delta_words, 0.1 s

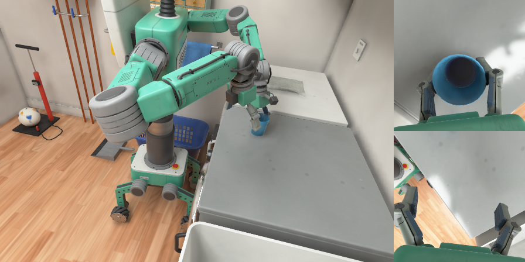R 179 436 660, 22 97 14, 55 0 -84, 116. L 302 564 813, 21 94 -27, -78 0 -63, 58. Base. Camera 1455, 5 60 80, 100 -7 0

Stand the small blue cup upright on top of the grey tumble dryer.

R right 0 tipaway 0 L right 1 tipaway 0 open 18 B500500500
